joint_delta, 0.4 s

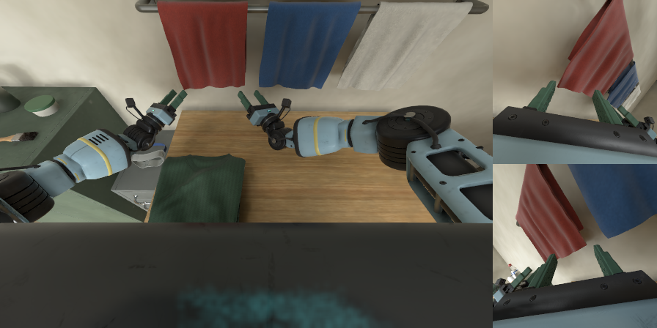R joints 100 15 -122 70 -59 -55 -4, 697 -11 981, 82 53 23, 57 -74 -34, 70. L joints 76 44 -78 70 -121 -36 33, 701 253 982, 81 -53 25, -59 -73 36, 70. Torso joints 452. Base. Head 0 57. Camera 156 0 1353, 54 0 -84, 0 -100 0

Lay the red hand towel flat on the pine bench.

R501491502481498511510500 L506487493476494494512500
